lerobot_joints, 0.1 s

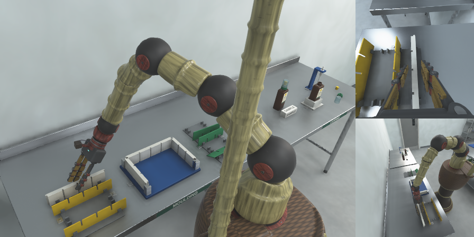R joints -29 55 13 86 70 35 46, 551 463 66, -11 56 -82, 98 18 -1, 40. Torso joints 424. Base. Camera -391 543 1052, 70 -39 -59, -44 -89 6
{"j1.pos": -29.1, "j2.pos": 54.8, "j3.pos": 12.8, "j4.pos": 86.4, "j5.pos": 70.3, "j6.pos": 35.4, "j7.pos": 46.0, "grip.pos": 30, "t1.pos": 423.8, "forward.pos": 0.0, "left.pos": 0.0, "turn_left.pos": 0.0}

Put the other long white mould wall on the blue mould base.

{"j1.pos": -29.1, "j2.pos": 55.7, "j3.pos": 13.5, "j4.pos": 85.7, "j5.pos": 71.7, "j6.pos": 35.1, "j7.pos": 44.3, "grip.pos": 6, "t1.pos": 423.8, "forward.pos": 0.0, "left.pos": -0.1, "turn_left.pos": 0.0}
